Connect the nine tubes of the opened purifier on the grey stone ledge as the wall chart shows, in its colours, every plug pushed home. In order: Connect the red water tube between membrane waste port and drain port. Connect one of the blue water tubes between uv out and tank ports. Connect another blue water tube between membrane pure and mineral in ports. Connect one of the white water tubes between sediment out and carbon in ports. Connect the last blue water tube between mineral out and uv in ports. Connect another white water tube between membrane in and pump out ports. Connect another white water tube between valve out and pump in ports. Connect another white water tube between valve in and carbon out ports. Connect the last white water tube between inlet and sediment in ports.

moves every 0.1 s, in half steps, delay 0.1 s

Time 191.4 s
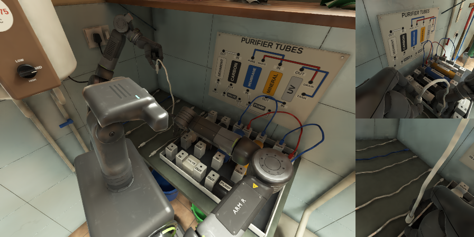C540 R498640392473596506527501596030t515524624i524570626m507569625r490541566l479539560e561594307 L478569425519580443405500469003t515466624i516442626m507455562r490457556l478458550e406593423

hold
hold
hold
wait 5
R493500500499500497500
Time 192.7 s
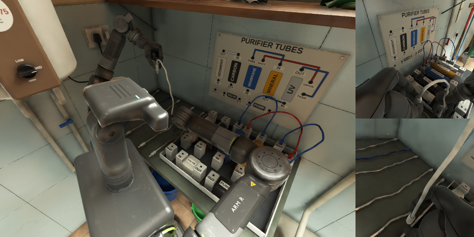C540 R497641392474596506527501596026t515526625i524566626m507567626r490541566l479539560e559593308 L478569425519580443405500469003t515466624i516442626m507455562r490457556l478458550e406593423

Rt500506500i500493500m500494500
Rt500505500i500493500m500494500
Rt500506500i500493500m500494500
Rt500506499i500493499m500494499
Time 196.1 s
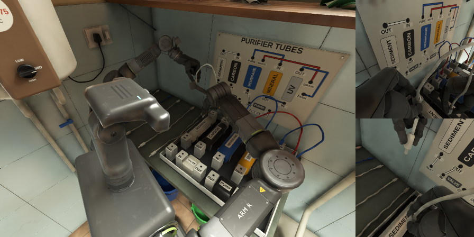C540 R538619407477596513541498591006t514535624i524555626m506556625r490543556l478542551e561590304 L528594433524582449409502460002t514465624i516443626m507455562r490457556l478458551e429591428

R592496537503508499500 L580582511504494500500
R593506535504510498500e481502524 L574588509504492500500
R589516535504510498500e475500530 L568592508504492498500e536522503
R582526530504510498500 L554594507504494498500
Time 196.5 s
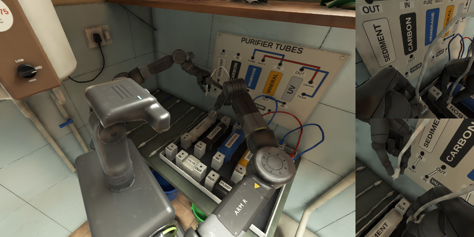C540 R553619414477596515545497589006t514535624i524555626m506556625r490543556l478542551e559591307 L541608436525583451410502457002t514465624i516443626m507455562r490457556l478458551e436594429

R566536526503508499500 L545592503504494498500
R549542520503506499500 L532580501
R532536512502506497500 L522560499503496499500t506475490i505524489
R516524505 L511534497t505483494i503516494l500500499
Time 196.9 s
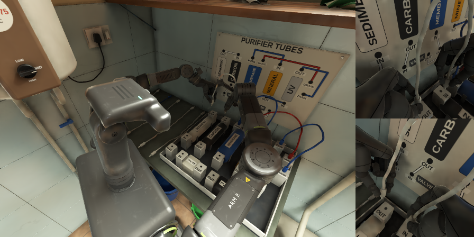C540 R567626420479596517550496587006t514535624i524555626m506556625r490543556l478542551e556595313 L551626437528584453411503454002t514465624i516443626m507455562r490457556l478458551e440600429

R505510499501502498500 Lt504485495i503514495
hold
Lt500485495i502515494
hold
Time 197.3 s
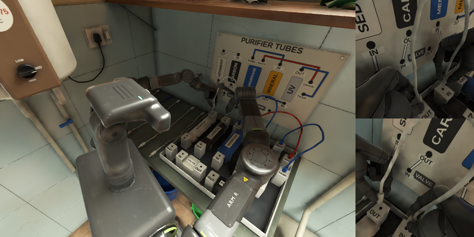C540 R569629421480596518551495586006t514535624i524555626m506556625r490543556l478542551e556597313 L552631437528584454412504453003t518466624i517442626m507455562r490457555l478458550e441601430

hold
L499498497
hold
hold
hold
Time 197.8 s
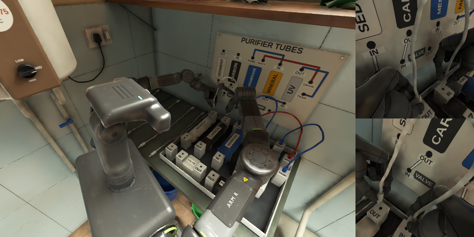C540 R569629421480596518551495586006t514535624i524555626m506556625r490543556l478542551e556597313 L552631437528584454412504453003t517466624i516442626m507455562r490457555l478458550e441601430

hold
hold
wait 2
Lt499485495l500500501
hold
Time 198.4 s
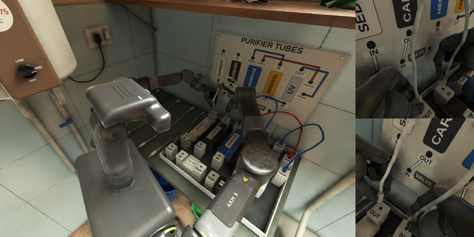C540 R569629421480596518551494586006t514535624i524555626m506556625r490543556l478542551e556597313 L552631437528584454412504453003t517466624i516442626m507455562r490457555l478458550e441601430

hold
hold
hold
hold
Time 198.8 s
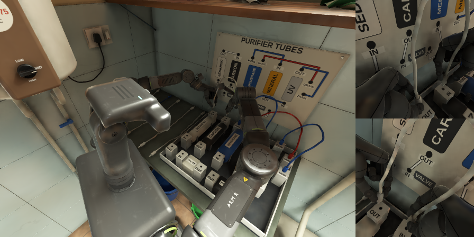C540 R569629421480596518551494586006t514535624i524555626m506556625r490543556l478542551e556597313 L552631437528584454412504453003t516466624i516442626m507455562r490457556l478458551e441601430

hold
hold
hold
hold
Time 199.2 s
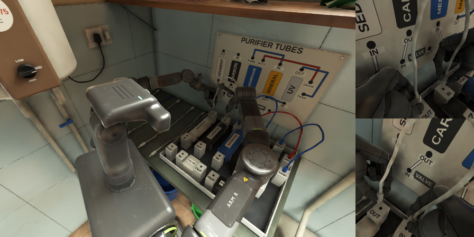C540 R569629421480596518551494586006t514535624i524555626m506556625r490543556l478542551e556597313 L552631437528584454412504453003t516466624i516442626m507455562r490457556l478458551e441601430

hold
hold
hold
hold
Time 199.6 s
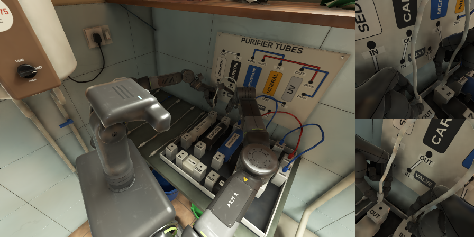C540 R569629421480596518551494586006t514535624i524555626m506556625r490543556l478542551e556597313 L552631437528584454412504453003t516466624i516442626m507455562r490457556l478458551e441601430

hold
hold
hold
hold
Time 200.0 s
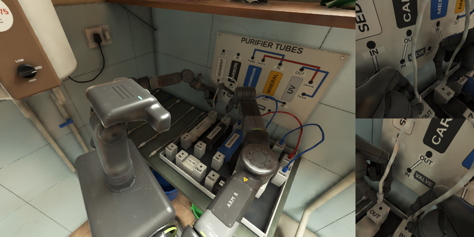C540 R569629421480596518551494586006t514535624i524555626m506556625r490543556l478542551e556597313 L552631437528584454412504453003t516466624i516442626m507455562r490457556l478458551e441601430

hold
hold
Lt499485495
hold
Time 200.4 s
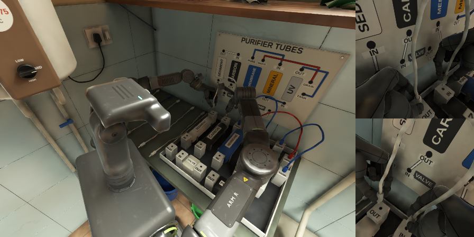C540 R569629421480596518551494586006t514535624i524555626m506556625r490543556l478542551e556597313 L552631437528584454412504453003t516466624i516442626m507455562r490457556l478458551e441601430

hold
hold
hold
hold
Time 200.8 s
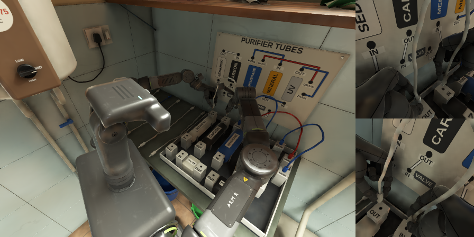C540 R569629421480596518551494586006t514535624i524555626m506556625r490543556l478542551e556597313 L552631437528584454412504453003t514466624i516442626m507455562r490457556l478458551e441601430

hold
hold
hold
hold
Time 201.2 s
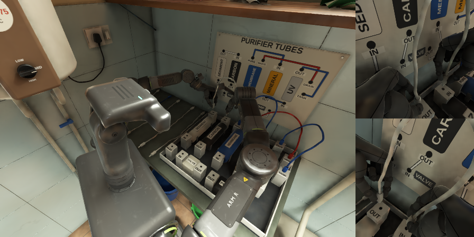C540 R569629421480596518551494586006t514535624i524555626m506556625r490543556l478542551e556597313 L552631437528584454412504453003t514466624i516442626m507455562r490457556l478458551e441601430

Rt504519494i497487495
hold
hold
hold
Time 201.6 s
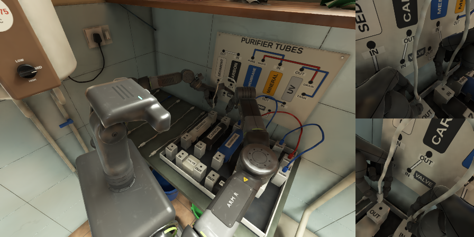C540 R569629421480596518551494586006t514535625i523555626m506556625r490543556l478542551e556597313 L552631437528584454412504453003t514466624i516442626m507455562r490457556l478458551e441601430

hold
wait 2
Lt502484495
hold
hold
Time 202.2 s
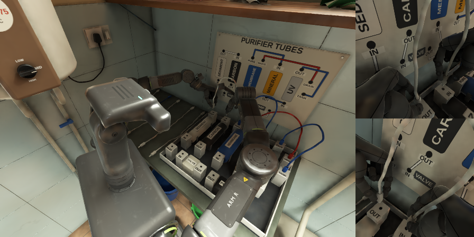C540 R569629421480596518551494586006t514535625i523555626m506556625r490543556l478542551e556597313 L552631437528584454412504453003t514466624i516442626m507455562r490457556l478458551e441601430

hold
hold
hold
hold
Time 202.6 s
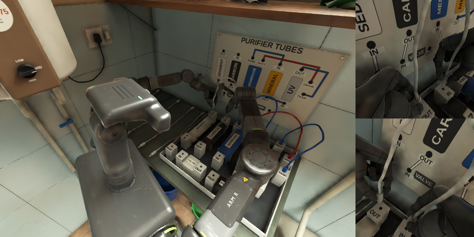C540 R569629421480596518551494586006t514535625i523555626m506556625r490543556l478542551e556597313 L552631437528584454412504453003t515466624i516442626m507455562r490457556l478458551e441601430

hold
hold
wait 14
Lt503484495
hold
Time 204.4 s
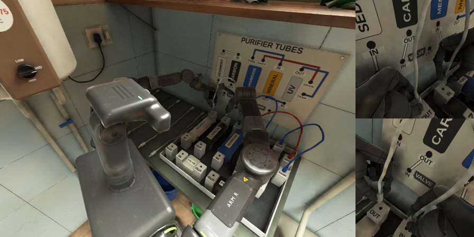C540 R569629421480596518551494586006t514535625i523555626m506556625r490543556l478542551e556597313 L552631437528584454412504453003t515466624i516442626m507455562r490457556l478458551e441601430

hold
hold
hold
hold
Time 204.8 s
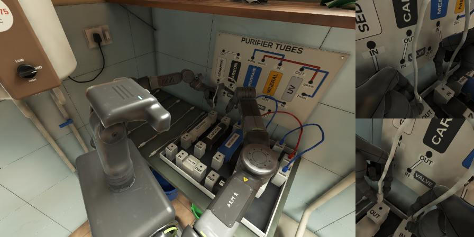C540 R569629421480596518551494586006t514535625i523555626m506556625r490543556l478542551e556597313 L552631437528584454412504453003t516466624i516442626m507455562r490457556l478458551e441601430

hold
hold
hold
hold
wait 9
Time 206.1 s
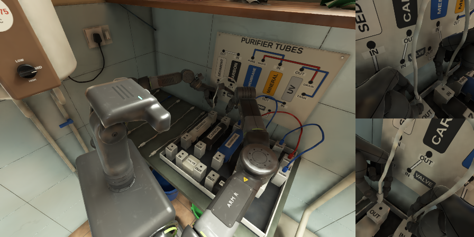C540 R569629421480596518551494586006t514535625i523555626m506556625r490543556l478542551e556597313 L552631437528584454412504453003t516466624i516442626m507455562r490457556l478458551e441601430

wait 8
Lt501483494
hold
hold
hold
hold
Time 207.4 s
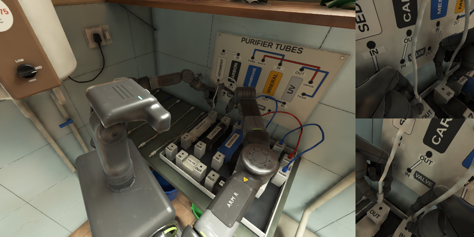C540 R569629421480596518551494586006t514535625i523555626m506556625r490543556l478542551e556597313 L552631437528584454412504453003t516466624i516442626m507455562r490457556l478458551e441601430

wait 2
R500506496497500501500 L504502493500500504500
R501514494493500500500 L507510488502500508500
R501520494493500500500 L510514487502500508500
R501518494494500499500 L508514491503498507500
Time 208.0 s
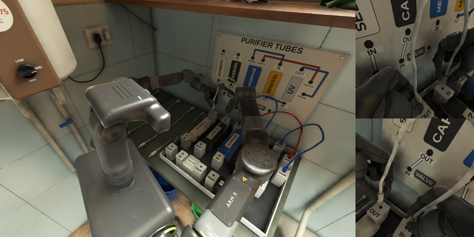C540 R570631421480597515551497586006t514535625i523555626m506556625r490543556l478542551e554597315 L553632436526585455412501453003t516466624i516442626m507455562r490457556l478458551e443601429

R501514494 L504514493
R500512496 L501512494
R500512496 L499512495
R499512497 L499510497
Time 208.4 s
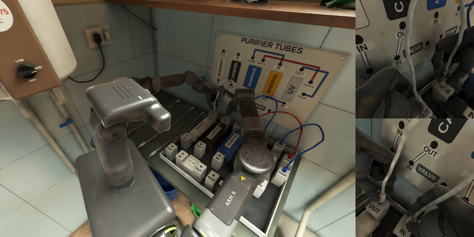C540 R570634420480597514551498586006t514535625i523555626m506556625r490543556l478542551e554598315 L554635436524586455412500452003t516466624i516442626m507455562r490457556l478458551e444601429

R499510497 L499510497
R498510496 L499510497
Lt500482494i503516494e503496499
Lt501480493i504519493
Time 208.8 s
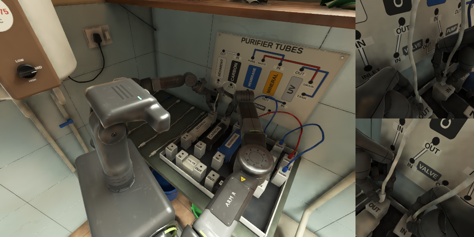C540 R570636420480597514551498586006t514535625i523555626m506556625r490543556l478542551e555599315 L554637436525586455412500452003t516466624i516442626m507455562r490457556l478458551e444602429

R499506497 Lt501477491i504522491
Lt501474489i503525489
Rt502519493m500493497 Lt502471487i502528486
Lt503469486i505531485
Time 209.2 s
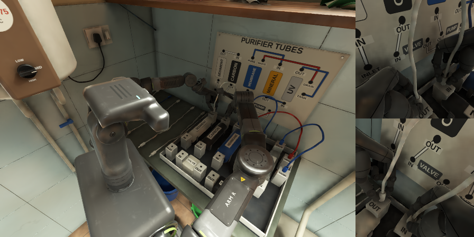C540 R570637420480597514551498586006t515535625i523555626m506556625r490543556l478542551e555600315 L554637436524586455412500452002t515465624i517442626m507455562r490457556l478458551e444601429

R499502497t503526489i497484492m500490495 L499502497i505530485
R499506497t504527488i496482492m500489494 L499508497t504471487
R499512497t504528488 L499514497i506529486
R498516496m499488494 L497516498
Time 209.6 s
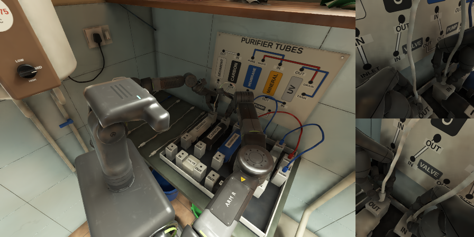C540 R570637420480597514551498586005t513535624i523555626m506557625r490543556l478542551e555600315 L554638436525586455412500452002t515465624i516442626m507455562r490457556l478458551e444601429

R500522496 L498520499
R503526495 L498524499
R503530495 L499528497
R501534494t504529487i503483493m500488494 L498532499t501472487i506528486
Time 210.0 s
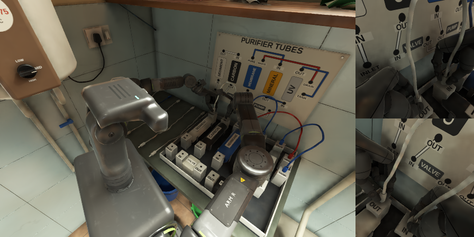C540 R570637421480597515551497586006t514534625i517556626m505556625r490543556l478542551e555600315 L554638436526586456412501452002t517465624i516442626m507455562r490457556l478458551e444602429

R500532496 L498534499
Lt501473488i506529486
hold
R501524498
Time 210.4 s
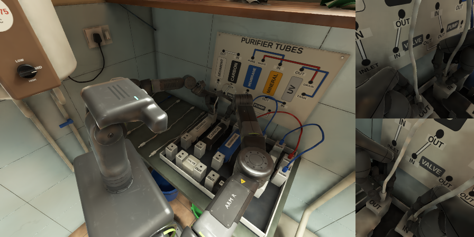C540 R570639420480597515551497586005t516537624i523555626m506558625r490543556l478542551e555601315 L554640436526586456412502452002t518465624i516443625m507455562r490457556l478458551e443603430

hold
R503522499
R503516499 L499516497
R503508499 L499508497
R501502498 L499502497
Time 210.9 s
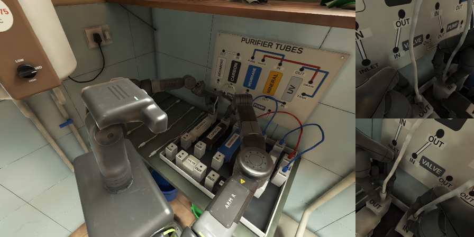C540 R570639420480597515551497586004t516537623i524555626m506558625r490543556l478542551e555601315 L554640436526586456412502452002t518465624i516443626m507455562r490457556l478458551e443603430

R501496498t502521492i498487495m499488495 L499498497t500477491i504523490
Rt501509497i499495498m500496498 Lt500491497i501509497
Rt500500499i500501500m500501500 L499498497t501500500i499500500
Rt500499500i499503500m501502500 Lt500501500i499499500
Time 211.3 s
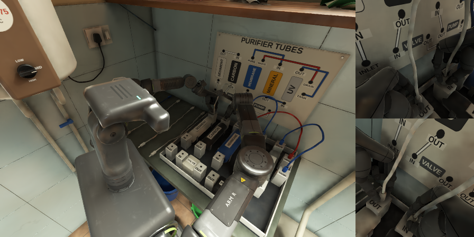C540 R570639420480597513551499586006t516535624i524555626m506558625r490543556l478542551e555601315 L554639436525586455412500452004t518467624i516442626m507455562r490457556l478458551e444603429

Rt500499500i499503500m500503500 Lt500501500i500498500
Rt500499500i499503500m500503500 Lt500501499i500498499
Rt500496500i500506500m500505500r500500501l500500501 Lt499504499i499494499m500500501r500500501l500500501
Rt499489500i500513500m500510500r500500503l500498504 Lt498507500i499492500m500501505r500502504l501502503
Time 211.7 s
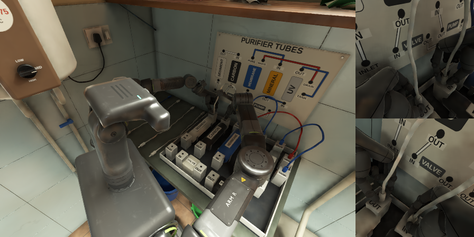C540 R570639420480597514551498586013t516533624i523559626m506562625r490543556l478542551e555601315 L554640436524586455412500452007t518469624i516439625m507455563r490457556l478458551e443602429

Rt499489500i500510500m500507500r500499503l500499503 Lt498505500i499494500m500503506r500501504l501503504
Rt499494500r500498507l501498505 Lt498502500m500501504r500502507l501501503
Rt500499500m500501500l500500503 Lm500502504l500500502
Rr500500504l500500503 Lm500501504r500500504l500500502
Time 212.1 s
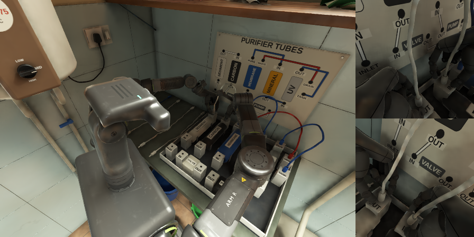C540 R570639420480597514551498586031t515523624i523569626m506569625r490541562l478540556e555600315 L554640436524586455412500452014t516474624i515433625m507457568r490459562l478460555e443602430

R500496496r500500502l500500502 L498496499r500500502
R504492493r500500502 L495490504r500500502l500500502
R512484488 L490484513m499499502
R520478482l501500501 L479478527500502500500l501500502
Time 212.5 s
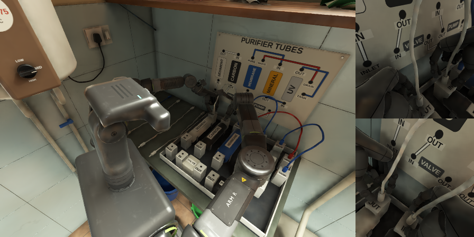C540 R571638420480597514551498586030t515524624i523569626m506569625r490541565l478540558e555600314 L553639437524586455412500452013t515474624i515433625m507458572r490460565l478460557e443602430

R526472476 L471474541503504499500
R523460469 L459472550508508498500m500499502
R516446465502502501500l500499501 L449474554515512498500i500501500l500500501
R501430463501502503500 L441480551523516497500e467498501
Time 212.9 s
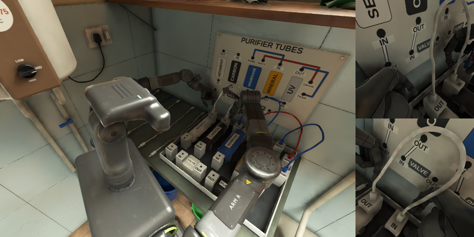C540 R575633416480597514551498586030t515524624i523569626m506569625r490541566l479540559e558598312 L547634445523587457411502455014t515474624i515432625m506457573r490459566l479461559e441603430

R488422462 L438486549530522497500e467498501
R478416463501500503500 L441492548533524496500
R476416462502500504500 L441498551533526496500
R474416461502502504500 L444502551533526496500
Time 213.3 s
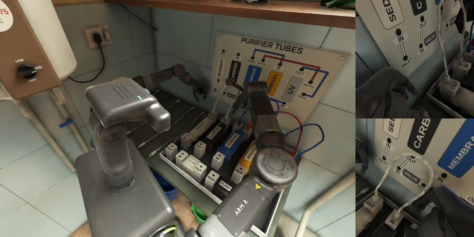C540 R573618410479597515552498585030t515524624i523569626m506569625r490541566l478539560e561591306 L536633456521594471405511469014t515474624i515433625m506457574r490459566l479461559e434603430

R471420459l501500500 L445504549533526496500
R464424455501502503500 L446506547533524496500
R460428450 L445506549534524494500
R454434449501500503500 L446508547534526494500
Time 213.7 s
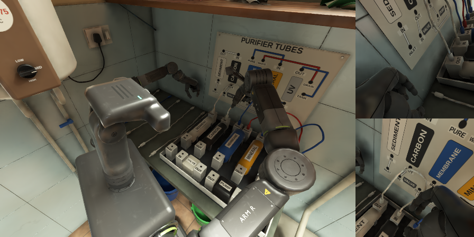C540 R567603403477596516553498585030t515524624i523569626m506569625r490541566l479539560e562583299 L525634466520597489402519489014t515474624i515433625m506457574r490459566l479461559e429605430

R450440447501500503500 L448508548533526496500e482506499
R444448446501502505500 L449510546533526496500e481506496
R439456442 L448508548533526496500e483506497
R433468441 L447510545534526494500e484508500
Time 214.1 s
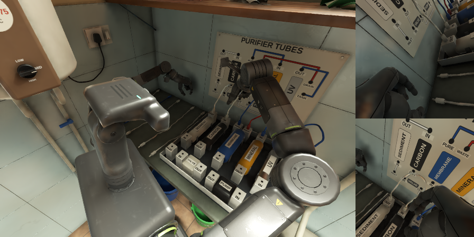C540 R557593393476595517554499584030t515524624i523569626m506569625r490541566l479539560e564576291 L516636477523597506403522510014t515474624i515433625m506457574r490459566l479461559e425607430

R431484440501500503500 L447514545533526496500
R429492444501502503500 L449510546534524494500
R426504444500502504500 L449512546535524495500
R424518448 L450514545535526495500
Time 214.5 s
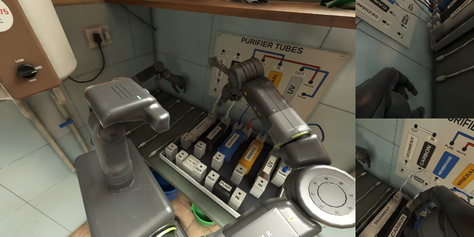C540 R544590383475595518555499584030t515524624i523569626m506569625r490541566l479539560e566572282 L506639487528593522407521530014t515474624i515433625m506457574r490459566l479461559e421609429

R427528451501500503500 L449516546533526496500
R431538456502500504500 L450516545533526496500
R432548462 L451516543533526496500
R435556468500502504500 L449518542534526497500
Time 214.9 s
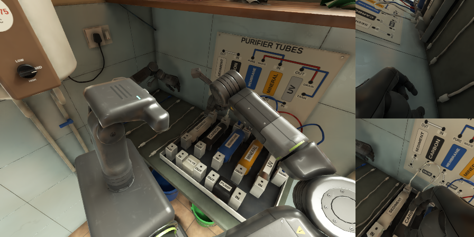C540 R530596374473594519555499583030t515524624i523569626m506569625r490541566l479539560e567571277 L497642496536586536414515549014t515474624i515433625m506457574r490459566l479461559e420611429

R440562476501502503500 L449520539533524496500
R447564483e498502511 L451524536533524496500
R453562488501500503500 L455524529528522496500
R467550492 L465520519523518497500
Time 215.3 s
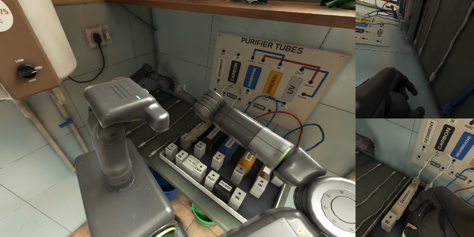C540 R519608371472594520556499583030t515524624i523569626m506569625r490541566l479539560e568572276 L488646504545576547424505564014t515474624i515433625m506457574r490459566l479461559e421613429

R477536496 L476514509515512498500
R490518497 L489506503
hold
L499498497502500501500
